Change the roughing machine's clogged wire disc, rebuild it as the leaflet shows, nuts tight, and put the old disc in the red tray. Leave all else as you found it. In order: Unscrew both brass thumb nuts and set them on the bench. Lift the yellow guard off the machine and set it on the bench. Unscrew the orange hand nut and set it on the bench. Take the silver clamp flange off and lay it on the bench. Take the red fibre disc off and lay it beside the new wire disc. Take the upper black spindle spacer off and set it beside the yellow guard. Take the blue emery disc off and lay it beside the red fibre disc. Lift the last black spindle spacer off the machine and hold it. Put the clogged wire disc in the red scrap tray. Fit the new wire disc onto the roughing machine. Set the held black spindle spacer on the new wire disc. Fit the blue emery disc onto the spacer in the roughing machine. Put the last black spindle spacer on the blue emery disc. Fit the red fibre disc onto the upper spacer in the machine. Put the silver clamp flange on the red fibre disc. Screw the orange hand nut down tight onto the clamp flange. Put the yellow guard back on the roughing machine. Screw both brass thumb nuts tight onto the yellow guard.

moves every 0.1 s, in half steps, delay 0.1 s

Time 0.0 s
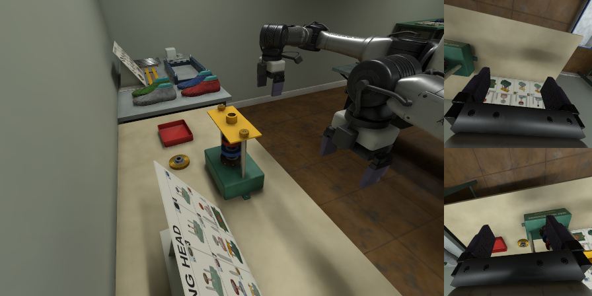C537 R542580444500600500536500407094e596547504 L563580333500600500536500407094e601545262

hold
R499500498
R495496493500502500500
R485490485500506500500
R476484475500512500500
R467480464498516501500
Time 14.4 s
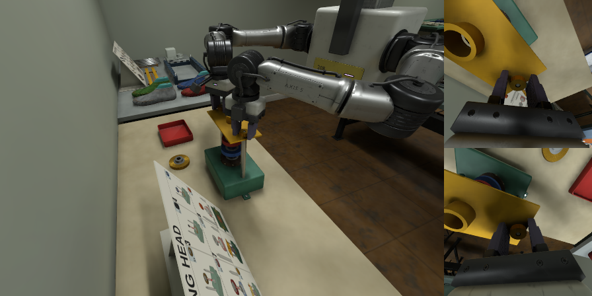C537 R497586419500600500435500576037e497544501 L513586377500600500572500431036e589553348

R502500501500620500500 L500500500500620500500
R500498500500620500500 L500500500500620500500
R500500500500618500500e501494498 L500500500500618500500e503494499
R500500500500618500500 L500500500500618500500
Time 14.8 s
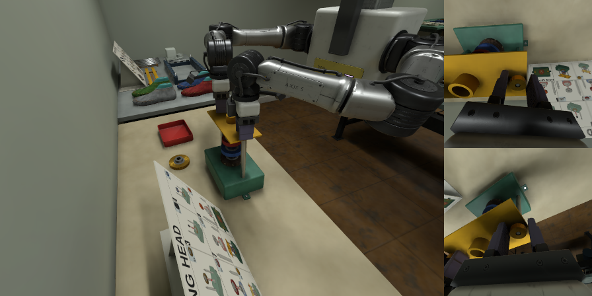C537 R497586419500600500508500600037e497543501 L513586377500600500502500400036e589552348

R500500500500620500500 L500500500500620500500
R500500500500620500500e500498500 L500500500500620500500
R500500500501618498500 L500500500500618500500
R500500500500618500500e501494498 L500500500500618500500e502492501
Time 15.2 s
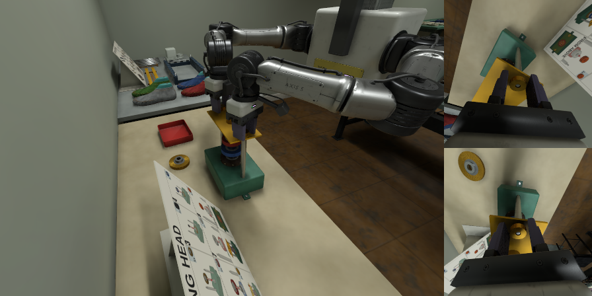C537 R497586419500600500589500546037e497542501 L513586377500600500416500445036e589551348

R500500500500620500500 L500500500500620500500
R500498500500620500500e501488498 L500498500499620502500
R500500500500618500500 L500500500499618502500
R500500500500610500464 L500500500500610500464
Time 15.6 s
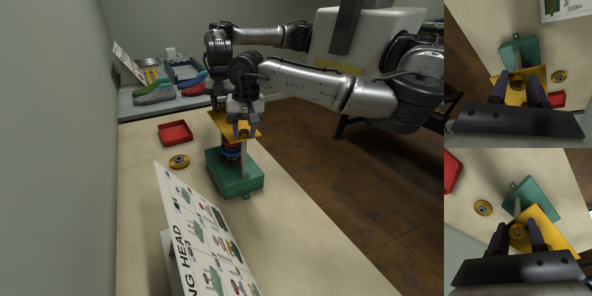C537 R497586419500600500595500470037e497541501 L513586377500600500402500520036e589550348

R500502500500570500500 L500500500500570500500
R500500500 L500500500500524500500
hold
L500500500500500500500
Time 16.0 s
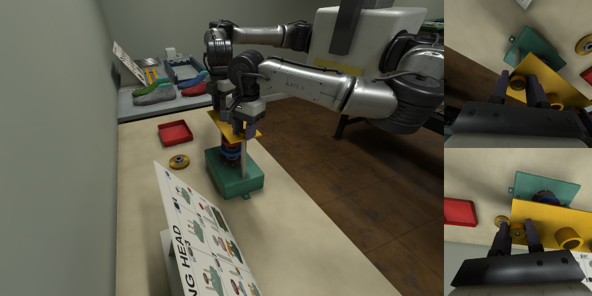C537 R497586419500600500567500426027e497540501 L513586377500600500426500567030e589550348

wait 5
L503500499
hold
hold
R501500498500452500500 L503500499500450500500e501494498
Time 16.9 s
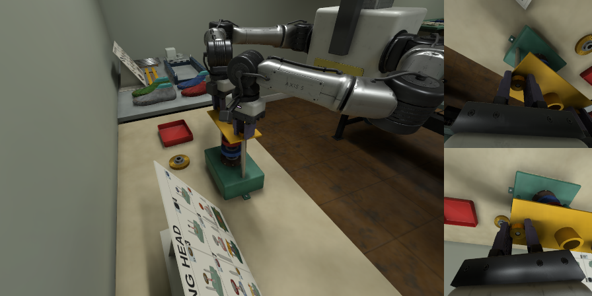C537 R497586419500600500567501426026e497540501 L513586377500600500426500567026e589550348

R501500498500402500500e500500500 L503500499500400500500
R500500500500382500500 L503500499500382500500
R500500500500380500500 L503500499500380500500
R500500500500382500500e500502500 L501500498500380500500
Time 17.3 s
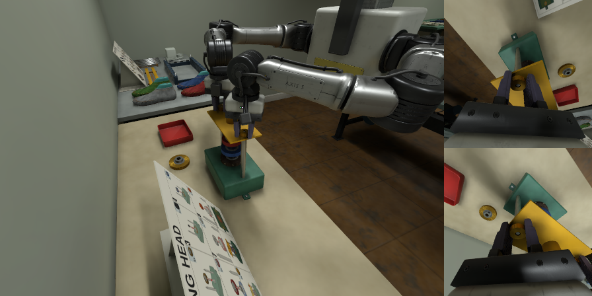C537 R497586419499600500599501486026e497541501 L513586377500600500400500505026e589550348

R500500500501382498500 L501500498500380500500
R500500500501380498500 L501500498500380500500e500502500
R500500500500380500500 L501500498500380500500
R500500500500380500500 L501500498500380500500
